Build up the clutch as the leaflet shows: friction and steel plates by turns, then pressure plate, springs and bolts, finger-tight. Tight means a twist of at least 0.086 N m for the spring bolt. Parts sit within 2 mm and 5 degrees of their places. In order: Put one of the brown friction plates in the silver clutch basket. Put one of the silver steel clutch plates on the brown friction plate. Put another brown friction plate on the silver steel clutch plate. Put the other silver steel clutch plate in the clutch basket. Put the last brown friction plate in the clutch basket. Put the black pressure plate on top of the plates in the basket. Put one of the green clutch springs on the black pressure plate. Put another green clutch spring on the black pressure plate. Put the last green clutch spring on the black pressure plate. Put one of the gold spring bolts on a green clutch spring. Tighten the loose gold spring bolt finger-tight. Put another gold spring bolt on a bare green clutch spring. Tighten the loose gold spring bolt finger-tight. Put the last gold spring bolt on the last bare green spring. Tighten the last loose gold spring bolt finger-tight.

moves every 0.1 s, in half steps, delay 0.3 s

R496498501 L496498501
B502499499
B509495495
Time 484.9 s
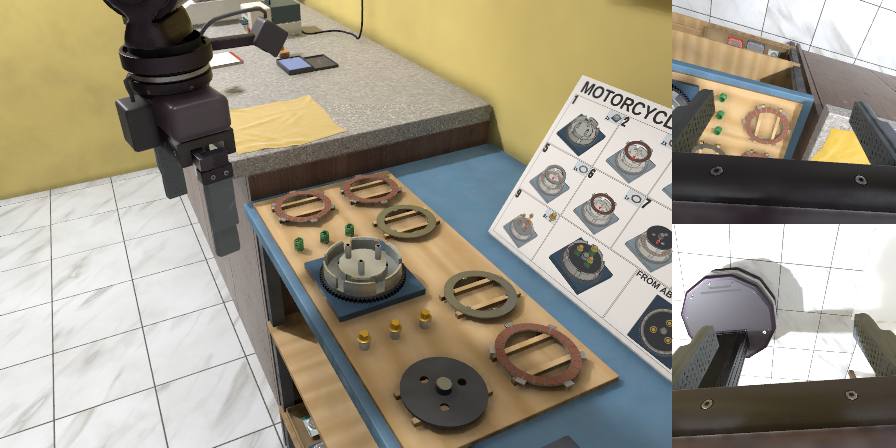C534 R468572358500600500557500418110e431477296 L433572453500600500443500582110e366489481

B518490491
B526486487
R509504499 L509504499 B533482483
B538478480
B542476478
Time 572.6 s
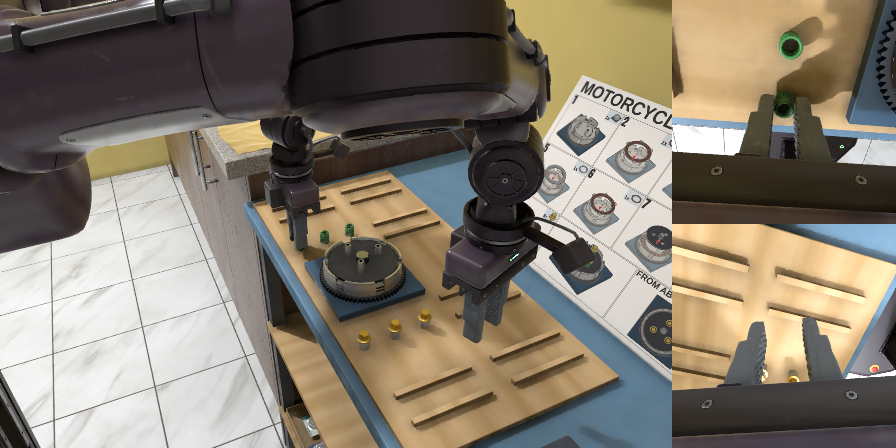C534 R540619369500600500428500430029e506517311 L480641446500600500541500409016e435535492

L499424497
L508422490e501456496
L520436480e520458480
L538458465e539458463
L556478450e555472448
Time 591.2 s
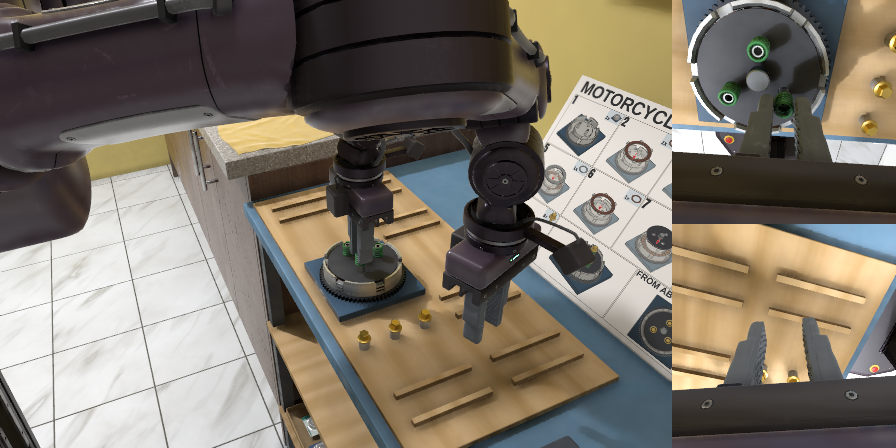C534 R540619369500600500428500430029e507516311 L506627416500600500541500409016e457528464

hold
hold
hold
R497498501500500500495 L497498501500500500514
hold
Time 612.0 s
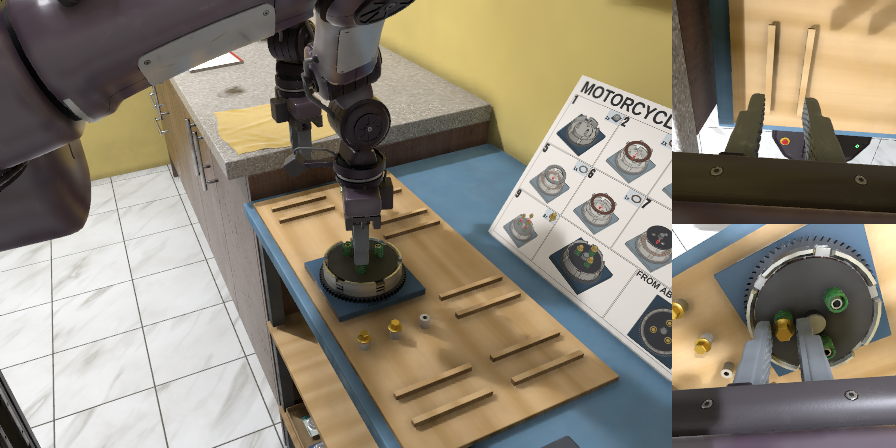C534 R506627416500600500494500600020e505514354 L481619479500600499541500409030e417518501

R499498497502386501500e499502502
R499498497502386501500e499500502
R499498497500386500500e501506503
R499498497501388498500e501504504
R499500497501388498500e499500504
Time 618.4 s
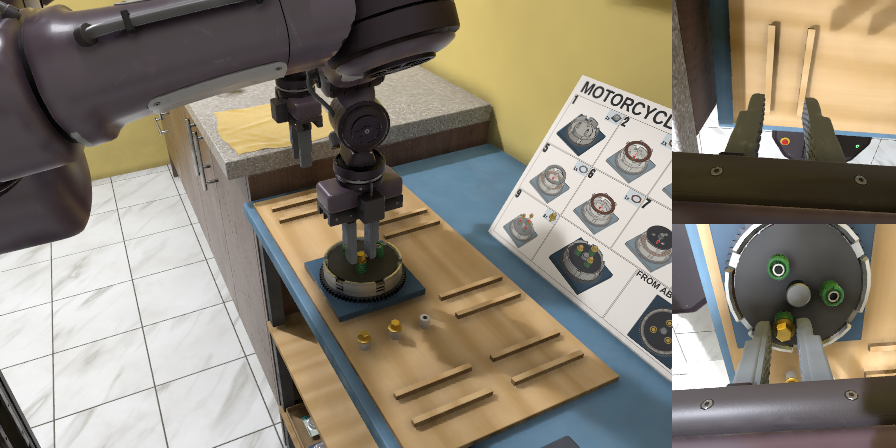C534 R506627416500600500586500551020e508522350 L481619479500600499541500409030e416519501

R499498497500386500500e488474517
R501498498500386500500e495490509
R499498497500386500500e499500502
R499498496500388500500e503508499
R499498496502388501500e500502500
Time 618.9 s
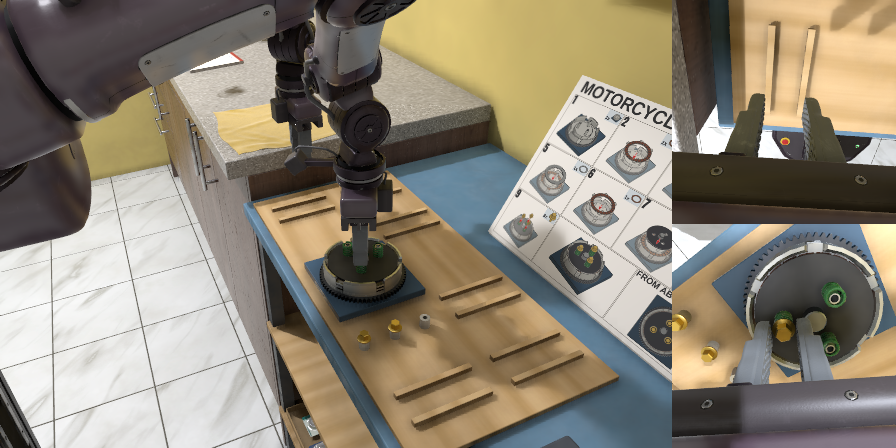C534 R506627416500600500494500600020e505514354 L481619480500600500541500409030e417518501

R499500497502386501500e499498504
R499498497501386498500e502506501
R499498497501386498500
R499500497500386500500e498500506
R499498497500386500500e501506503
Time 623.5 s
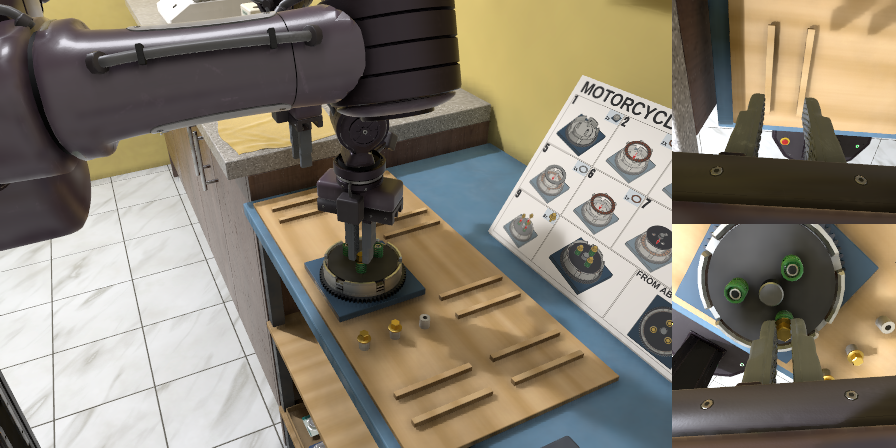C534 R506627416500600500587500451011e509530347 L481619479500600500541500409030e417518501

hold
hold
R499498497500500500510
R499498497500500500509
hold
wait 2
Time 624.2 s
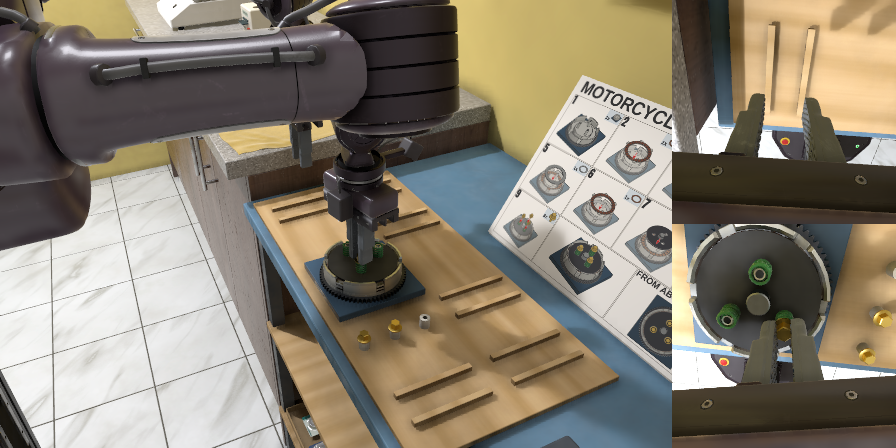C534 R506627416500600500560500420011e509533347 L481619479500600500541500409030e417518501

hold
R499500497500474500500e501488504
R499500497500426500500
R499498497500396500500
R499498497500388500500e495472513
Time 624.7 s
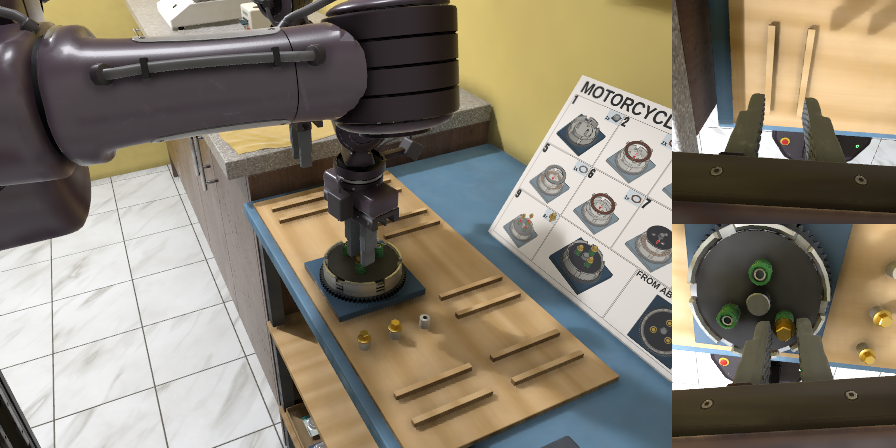C534 R506627416500600500563500422020e509533347 L481619479500600500541500409030e417518501

R499498497500386500500
R499498497500386500500e493468514
R499498497502388501500
R499498497502388501500
R497498497500386500500e489468519
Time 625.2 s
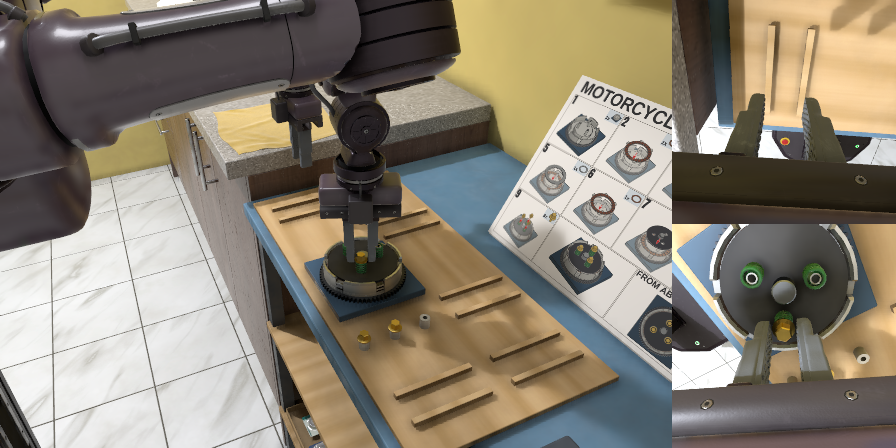C534 R506627416500600500600500499020e508526349 L481619479500600500541500409030e417518501

R499498497501386498500
R499498497501386498500
R498500495500386500500e492484512
R499498497500386500500e494492511
R499498497500388500500e497498508
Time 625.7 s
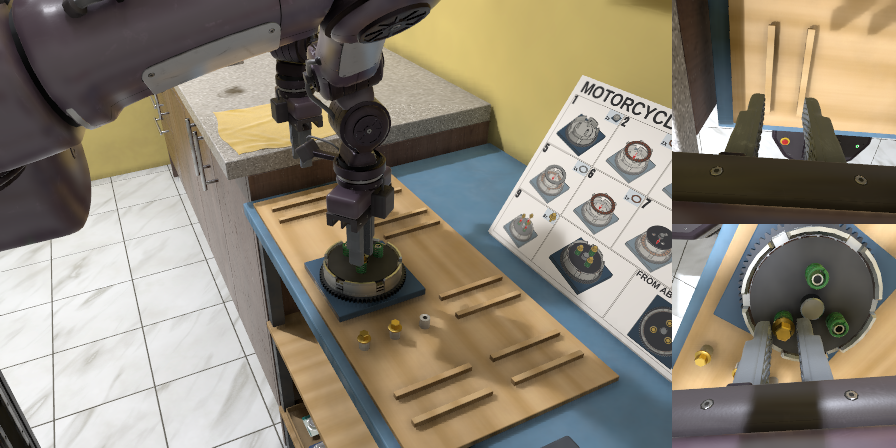C534 R506627416500600500547500588020e506517353 L481619479500600500541500409030e417518501

R501498498500388500500e499500502
R499500497500386500500e499502502
R499498497500386500500e499500502
R499498497500386500500e502504501
R499500497502388501500e503506499
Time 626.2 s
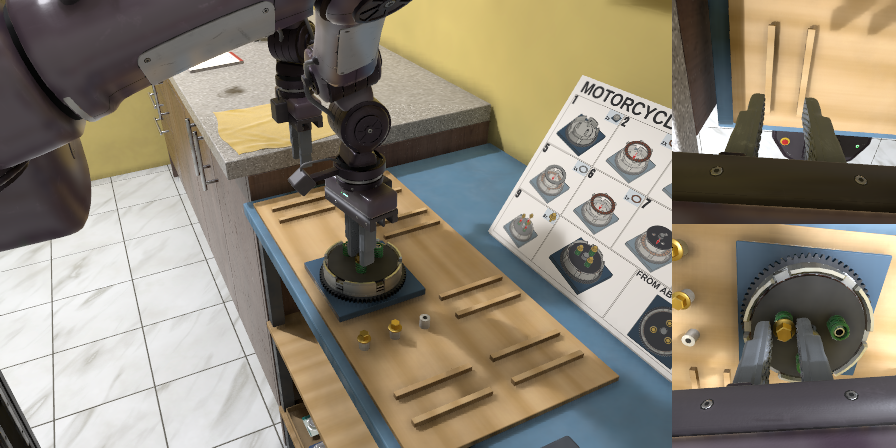C534 R506627416500600500435500576020e504514355 L481619479500600500541500409030e417518501

R499500497502388501500e499500504
R499498496500386500500e499500504
R499498497500386500500e501506503
R499500497500386500500e499502504
R499498497500386500500e499500504
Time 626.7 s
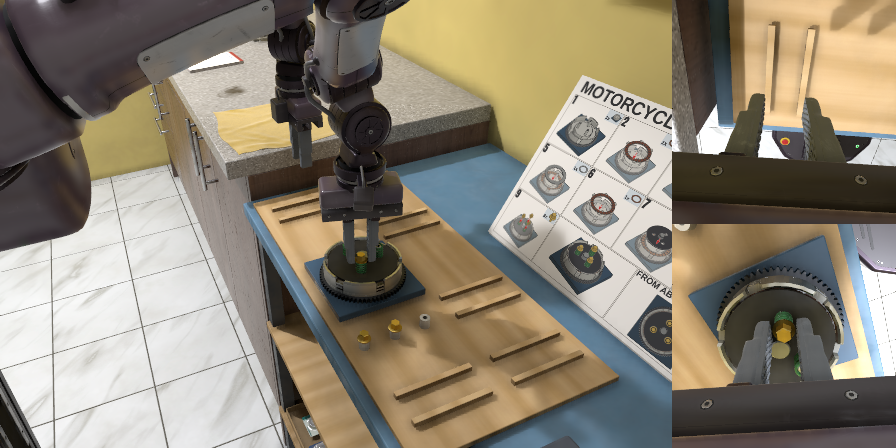C534 R506627416500600500403500477020e504513355 L481619479500600500541500409030e417518501

R499498497500414500500
R499498497500460500500
R499498497500490500500
hold
hold
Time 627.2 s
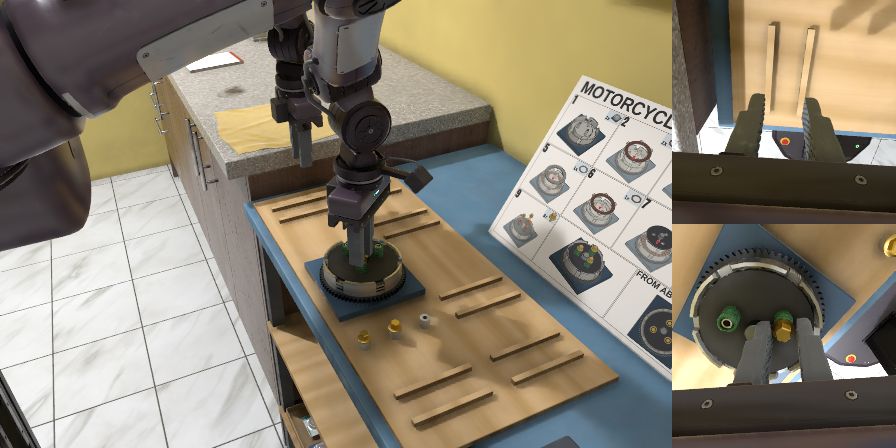C534 R506627416500600500460500408020e504513355 L481619479500600500541500409030e417518501

R499500497500500500480
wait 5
R499498497
hold
hold
hold
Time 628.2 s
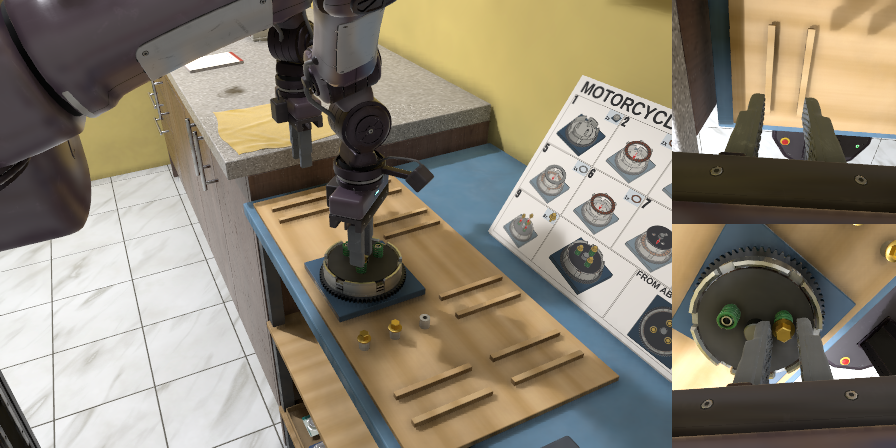C534 R506627416500600500462499408020e504512355 L481619479500600500541500409030e417518501

R499498497500528500500
R499498497502574501500
R499498497503606499500
R499498497500616500500
R499498497500616500500
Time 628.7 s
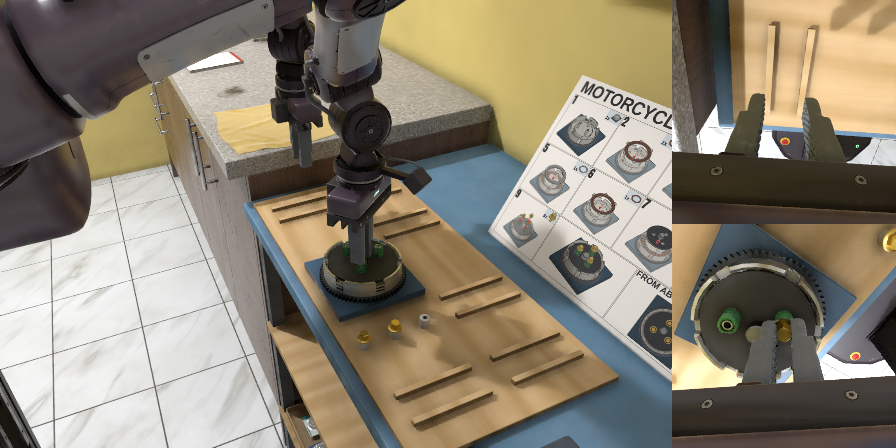C534 R506627416500600500447500415011e504513355 L481619479500600499541500409030e417518501

R499498497500616500500
R499498497500616500500
R499498497500618500500
R499498497500618500500e505528493
R499498497500616500500
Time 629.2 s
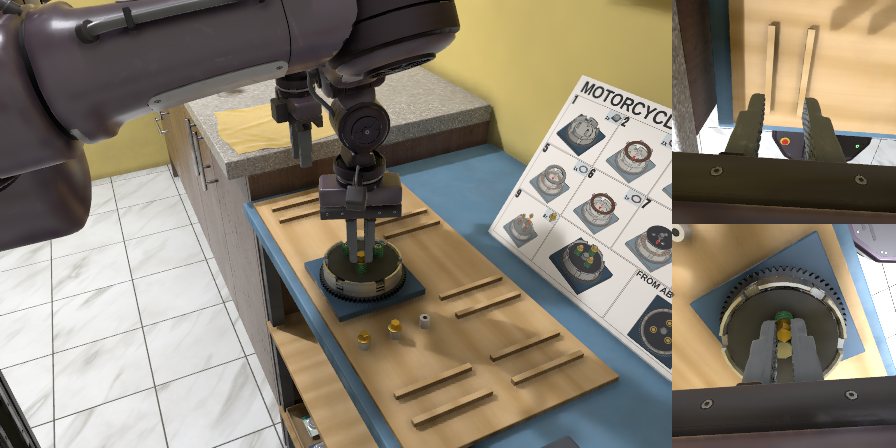C534 R506628416500600500400500509011e508523350 L481619479500600500541500409030e417518501

R499498497501616498500e504518495
R499498497501616498500e499508502
R499498497500618500500e498500506
R499498497502618501500e500502500
R499498497502618501500e499500502 Le505502498
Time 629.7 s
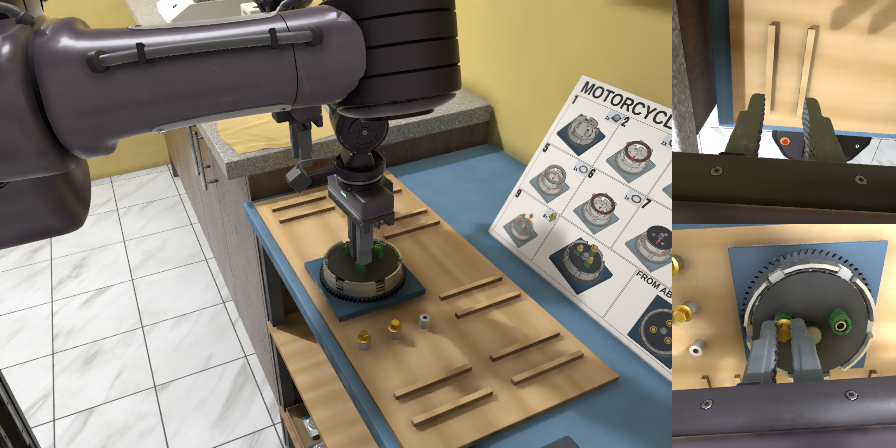C534 R506628416500600500465500594011e509530347 L481619479500600500541500409030e417518501

R499498497500618500500e498504506
R499498497500616500500e498500506
R499498497500616500500e501498503
R499498497500618500500e502502501
R499498497502620501500e499504502 Le505500498
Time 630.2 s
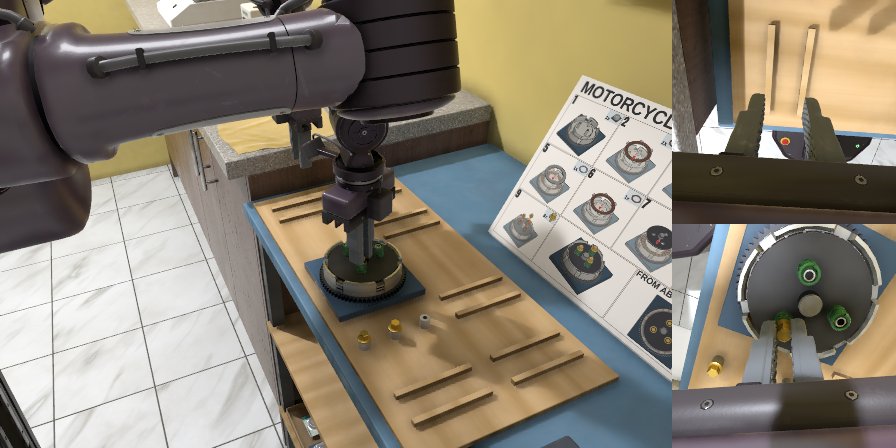C534 R506628416500600500569500572011e509530347 L481619479500600500541500409030e417519501

R499498497502608501500e500498500
R499498497500588500500
R499498497500576500500e498502506
R499498497500570500500e498498506
R499498497500570500500
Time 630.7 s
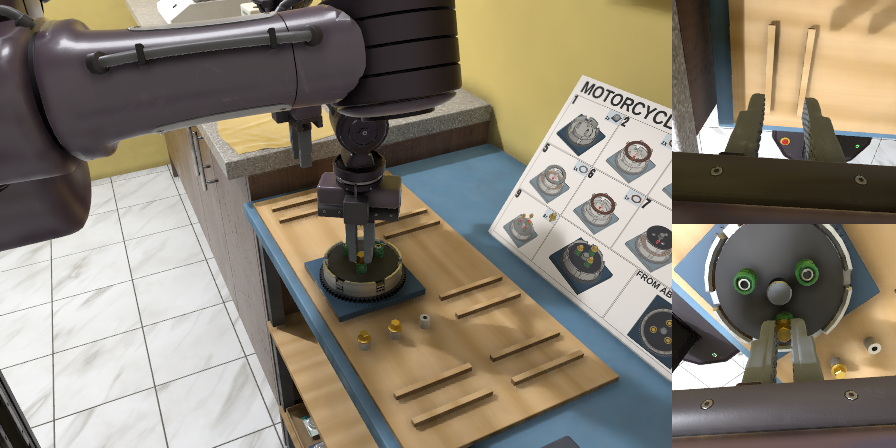C534 R506628416500600500597500476011e509530347 L481619479500600500541500409030e417518501

R499498497502572501500
R499498497502556501500e501508498
R499498497500526500500
R499498497500508500500
hold
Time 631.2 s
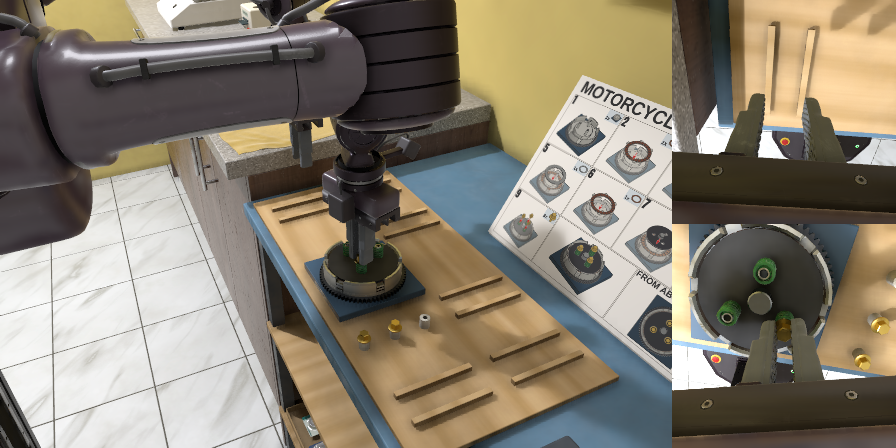C534 R506628416500600500562500421011e509532347 L481619479500600499541500409030e416519501

hold
R499498497500502500513
hold
hold
hold
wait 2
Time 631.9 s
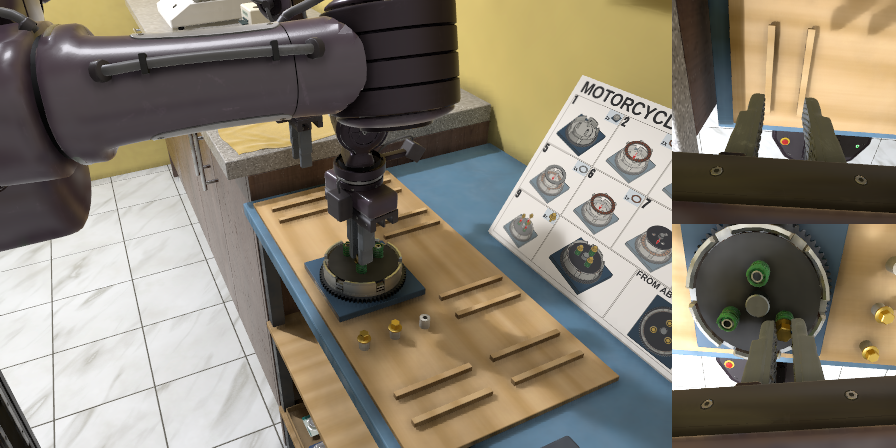C534 R506628416500600500557500418012e509532347 L481619479500600500541500409030e417518501

R500490494
R502476488
R505472481500486500500e500472487
R510480472500462500500e500458481
R513488464500434500500e501462475
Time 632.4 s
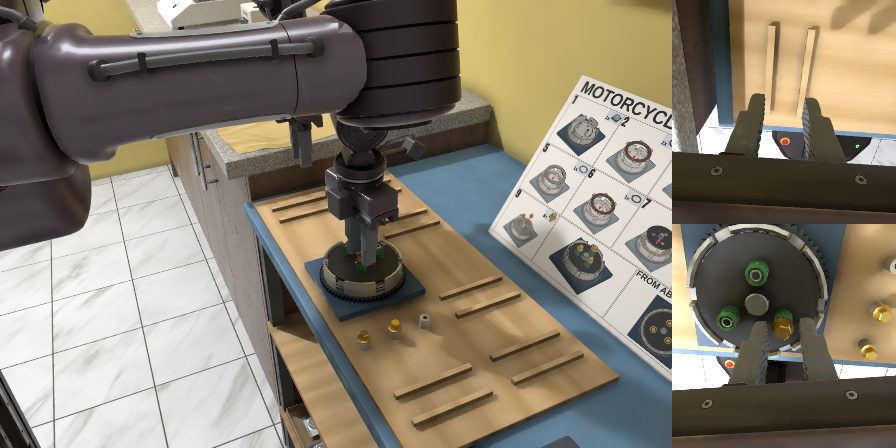C534 R506626415500600500556500417025e509531347 L481619480500600499541500409030e417518501

R517492459500410500500e501470473
R519498454500396500500e501478467
R519502452500392500500e501486468
R516508455500390500500e499486472
R514512460500392500500e497482484
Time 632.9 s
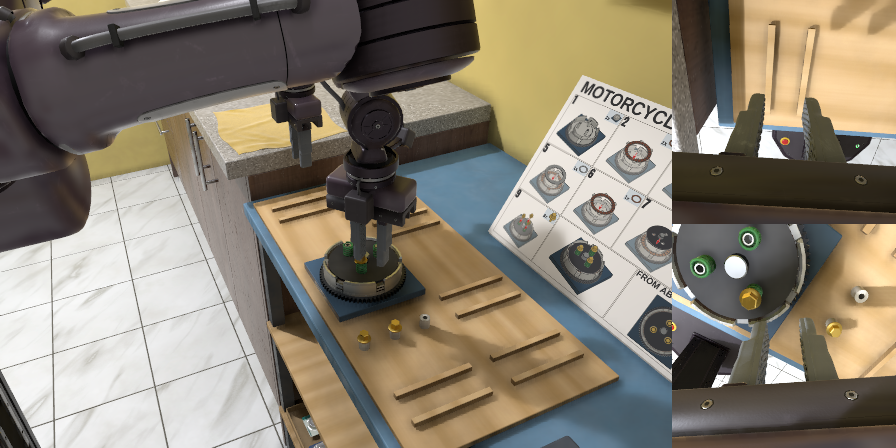C534 R510622407500600500592500461025e510522340 L481619479500600500541500409030e417518501

R512518466501392498500e496482492
R510524472501390498500e497488503
R509526476500390500500e499498502
R507528481500392500500e504518495
R505526485501392498500e506532494
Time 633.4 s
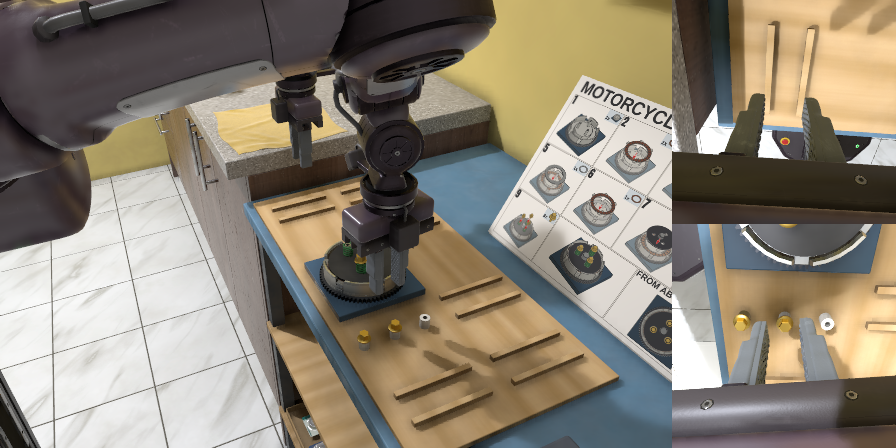C534 R514625397500600500586500552025e509517333 L481619479500600500541500409030e417518501

R502522488501390498500e504520501
R501516492500404500500e503518503
R499510496500424500500e503512499
R499506496501452498500
R499502496501480498500
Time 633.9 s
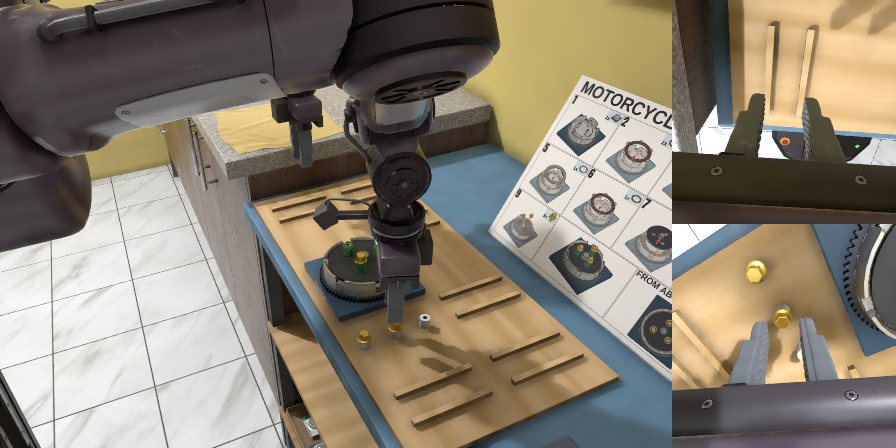C534 R517633392500600500488500599025e510520331 L481619479500600500541500409030e417518501

R499498497500496500500
R498498499
hold
R500504500
R500510500
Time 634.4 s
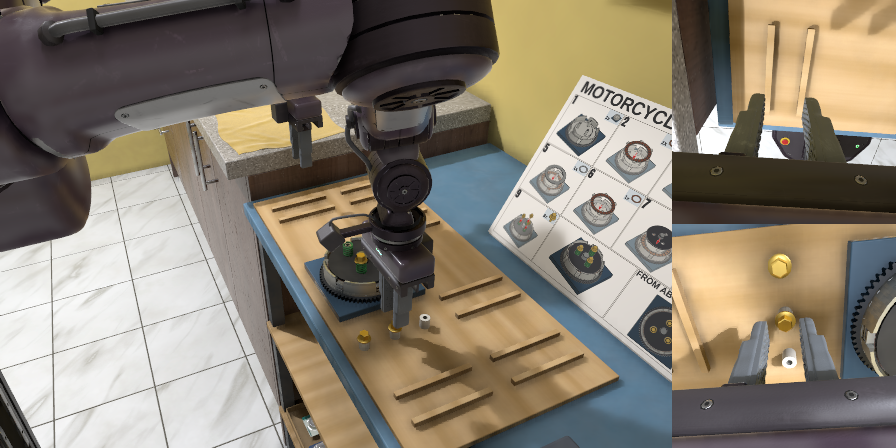C534 R517634392500600500459500591025e510521331 L481619479500600500541500409030e417518501

R500516500500498500500
R500516500
R499512497e503524497
R499508497e503522491
R499504497e501514496
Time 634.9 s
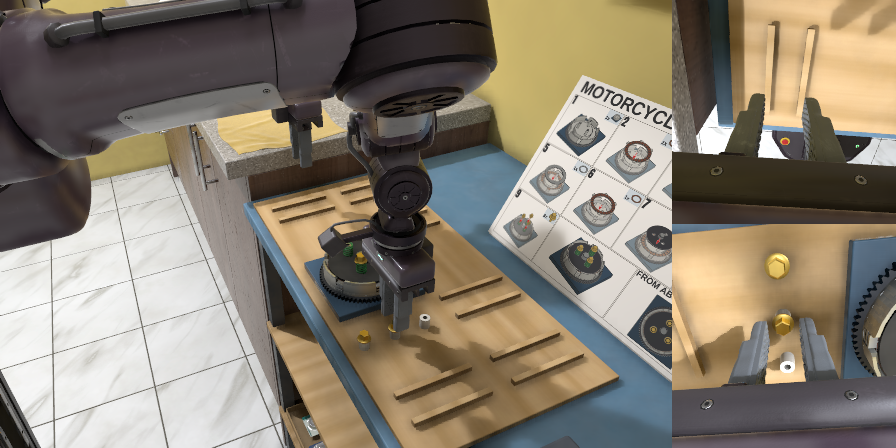C534 R517637392500600500459500591025e510523332 L481619479500600500541500409030e417518501

hold
hold
hold
hold
R499500497500500500476
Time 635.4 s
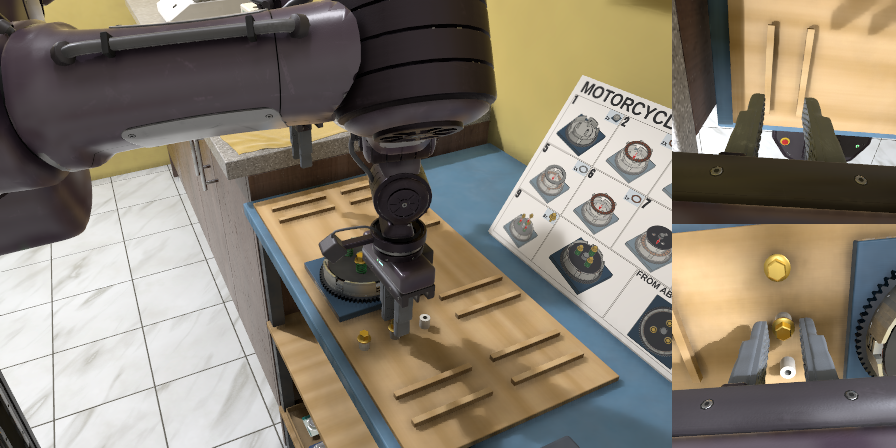C534 R517639392500600500459500591025e511526331 L481619479500600500541500409030e417519501

hold
hold
hold
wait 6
R498494499
R498488499
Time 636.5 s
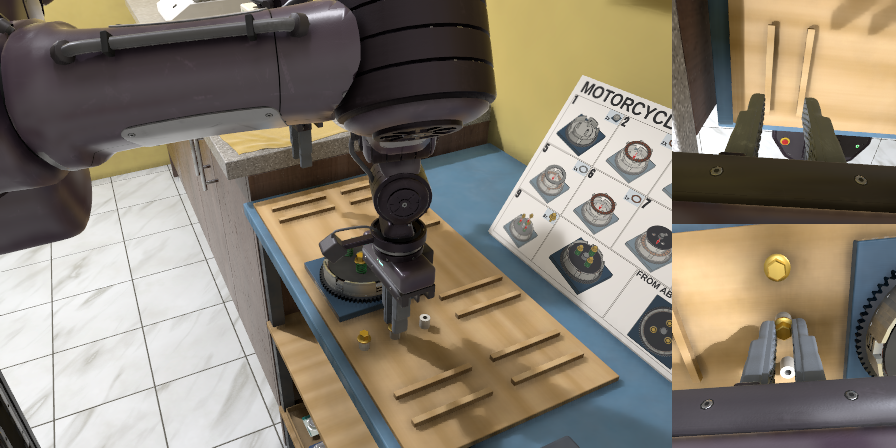C534 R517639392500600500459500591012e511526331 L481619479500600500541500409030e417518501

R499478497
R499464497
R498450499500482500500
R497442501500450500500
R497444508500422500500
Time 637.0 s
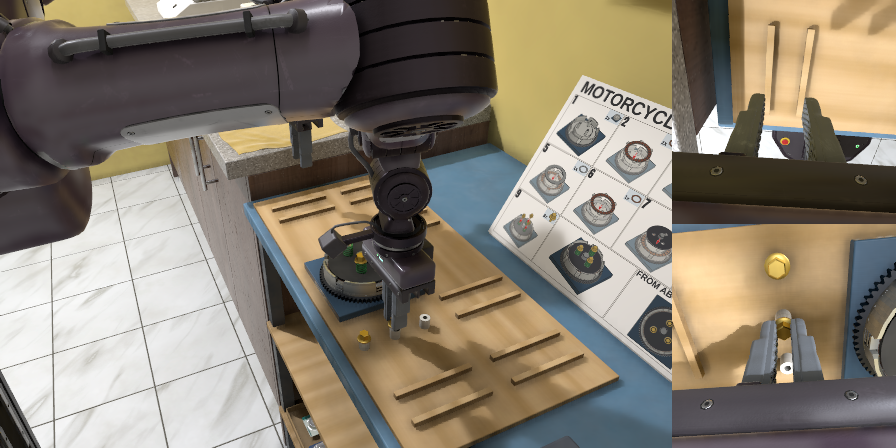C534 R517637392500600500459500591011e511525331 L481619479500600500541500409030e417518501

R496452518500402500500e489450524
R496464530500392500500e492466535
R493476542500388500500e495486543
R490486556500388500500
R490494569500388500500
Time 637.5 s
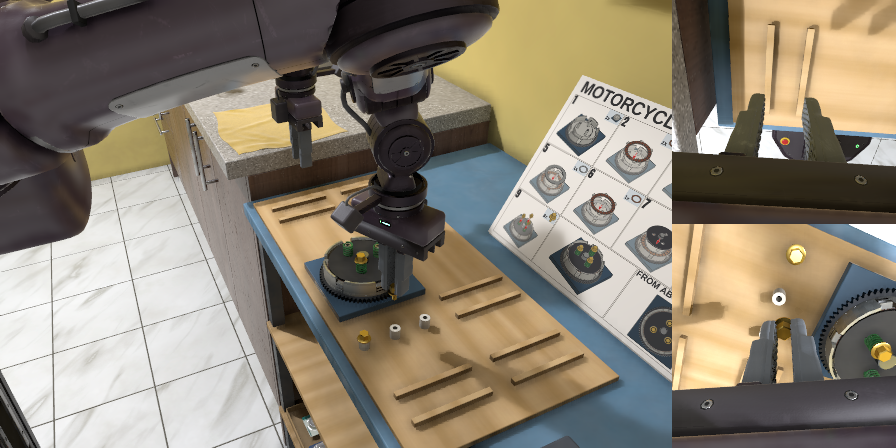C534 R517623394500600500417500556011e508514331 L481619479500600500541500409030e417518501

R489498572501388498500e483496583
R490498571501388498500e483502572
R488498562500388500500
R491498550500388500500
R495498537502398501500
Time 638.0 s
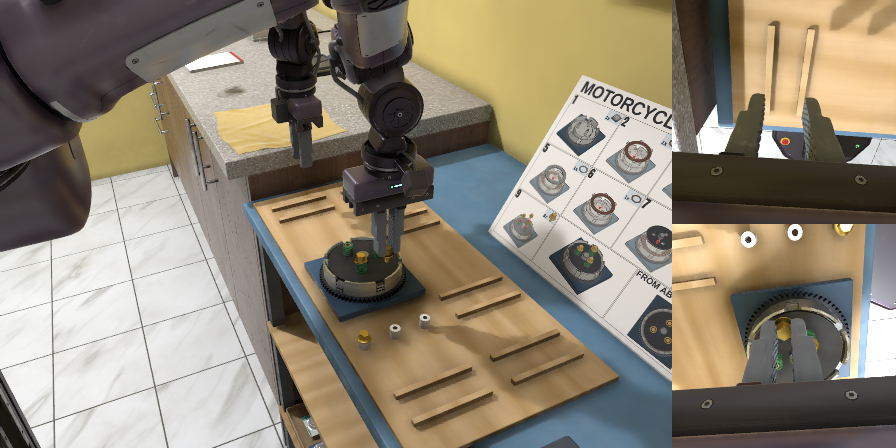C534 R515619411500600500411500454011e505510348 L481619479500600500541500409030e417518501

R496498524502418501500
R498498512500448500500
R499498502500478500500
hold
hold
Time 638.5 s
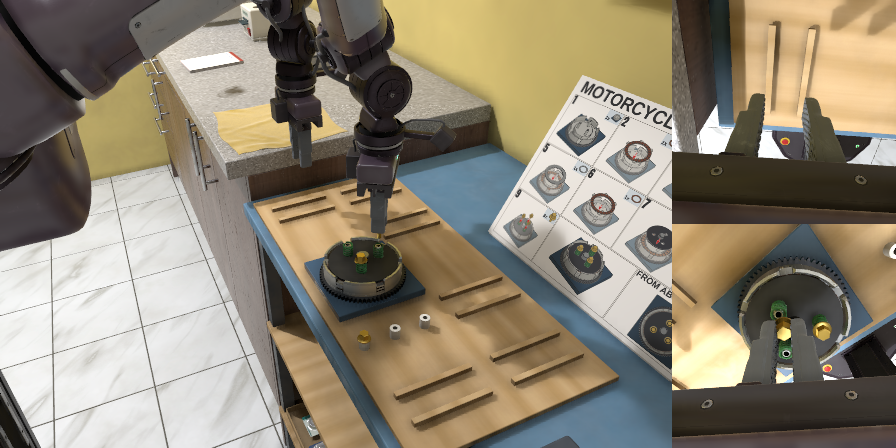C534 R513619425500600500488500401011e499506362 L481619480500600500541500409030e417518501

hold
R496508499
R496516499501498498500
R497516497
R498514495500500500500
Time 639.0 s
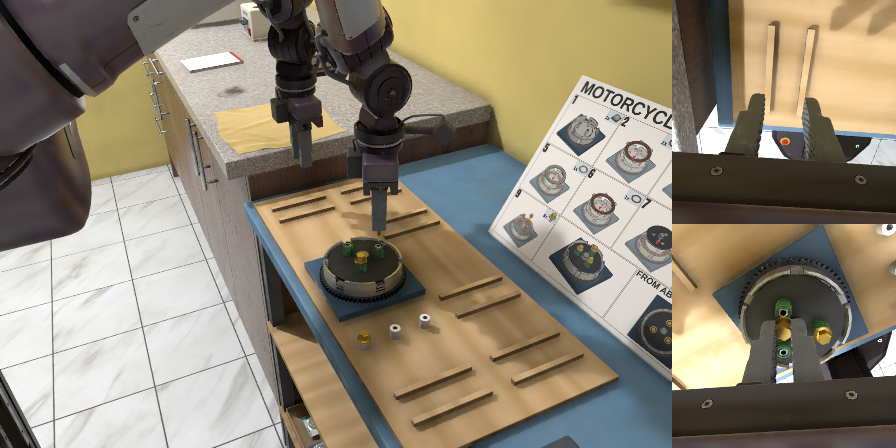C534 R513619425500600500498500400011e498506363 L481619479500600500541500409030e417518501

R499510496
R501506498
R499504497
R497506497
R497508497
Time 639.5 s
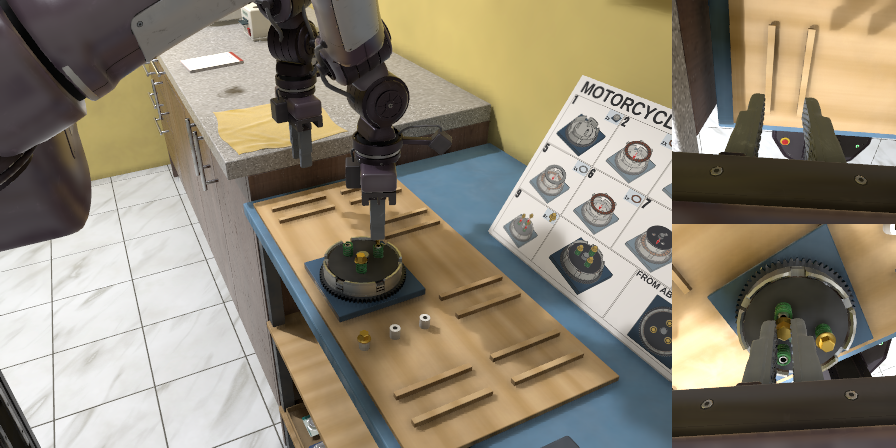C534 R512623425500600500499500400011e498508364 L481619479500600500541500409030e417518501

R499508497
R499506497
R499506497
hold
hold
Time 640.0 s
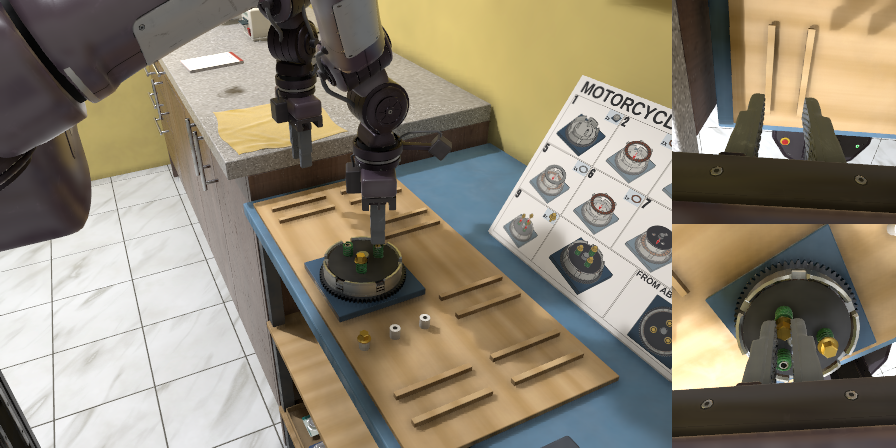C534 R512626425500600500499500400011e498510365 L481619479500600500541500409030e417518501

R499500497500548500500
R498500499500596500500
R498500499502612501500
R498500499502612501500
R498500499502612501500
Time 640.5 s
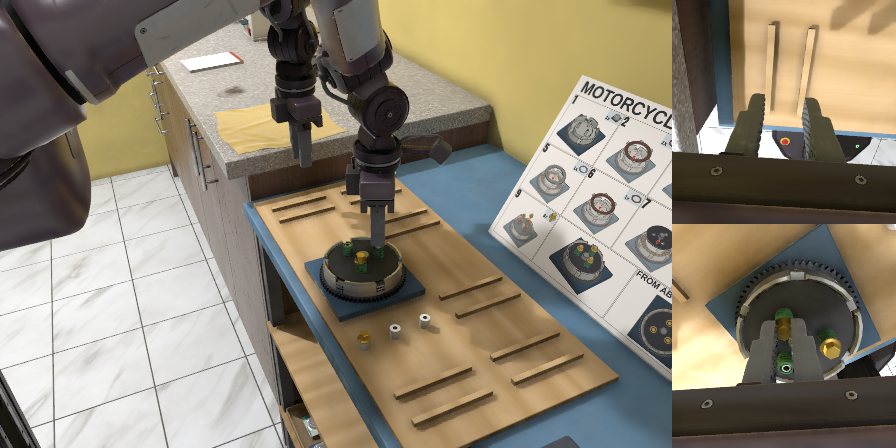C534 R513626425500600500484500401011e499511364 L481619479500600500541500409030e417518501

R498500499502614501500
R498500499502614501500
R498500499502612501500
R500500500502612501500
R500500500502612501500
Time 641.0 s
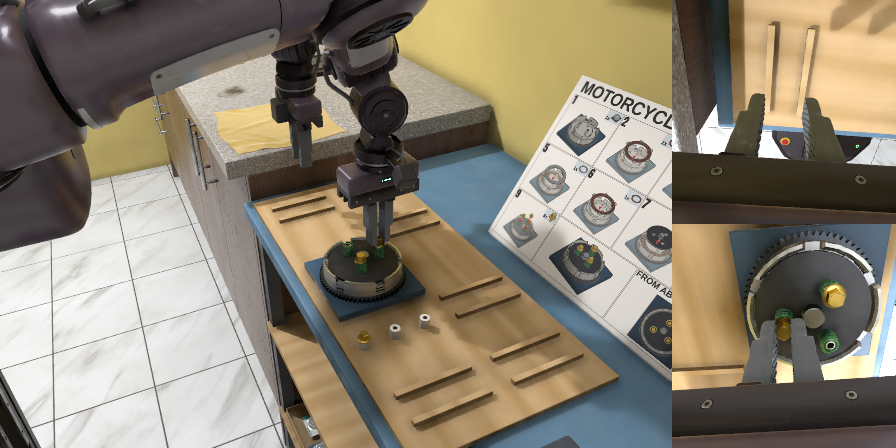C534 R513626425500600500406500467011e504521360 L481619479500600500541500409030e417518501

R500500500501612498500
R500500500501614498500e503516499
R500500500502614501500e499504502
R500500500502612501500e499502502
R500500500503612499500e499500502
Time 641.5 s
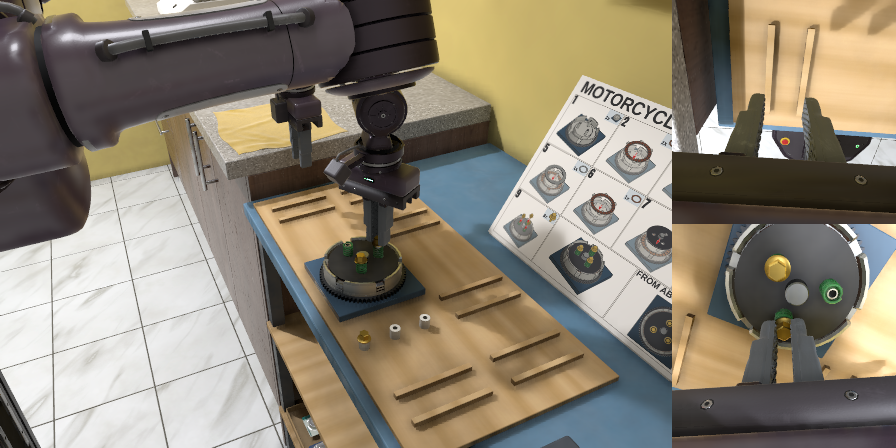C534 R513626425500600499426500568011e506530357 L481619479500600500541500409030e417518501

R501500498501612498500e499504504
R501500498502612501500e499500502
R501500498502614501500e499502502 Le504506499
R499500497501612498500e496502505
R499500497501612498500e499502502
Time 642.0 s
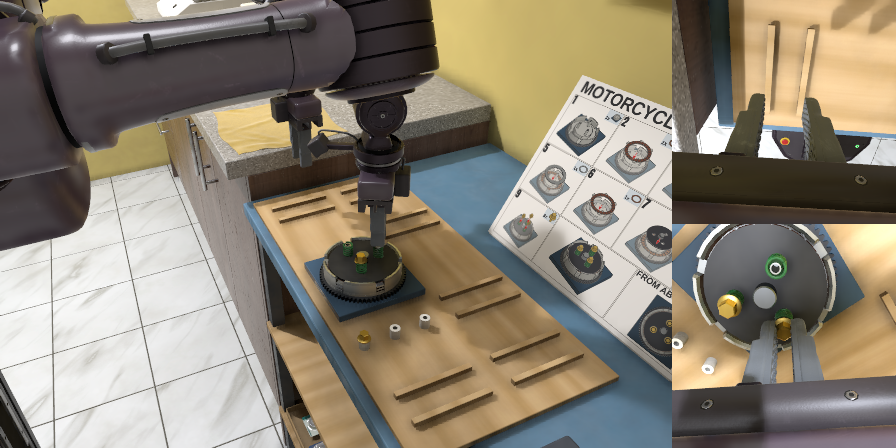C534 R513626425500600500514500599011e506530357 L481619479500600500541500409030e417518501

R499500497502612501500e497502501
R499500497502612501500e499502504 Le505502498
R499500497500612500500e501504504
R498500499502612501500e499504504
R498500499502612501500e499506502
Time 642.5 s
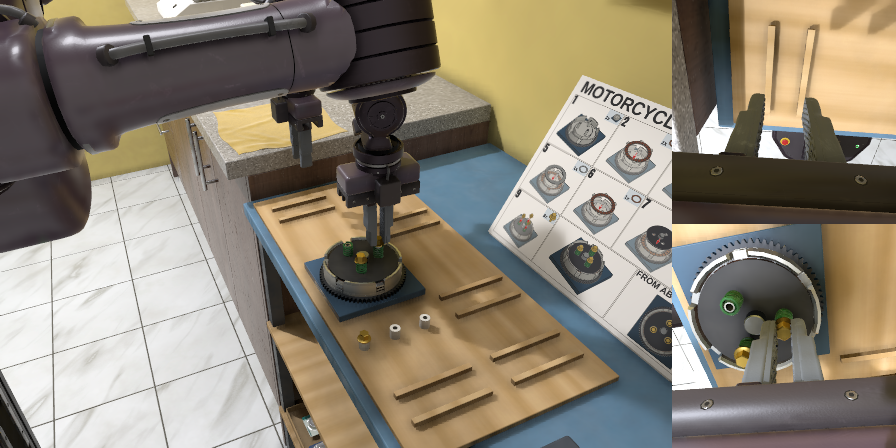C534 R513627425500600500594500534011e506530356 L481619479500600500541500409030e416520501

R498500499500606500500e501506503
R499500497500566500500
hold
hold
hold
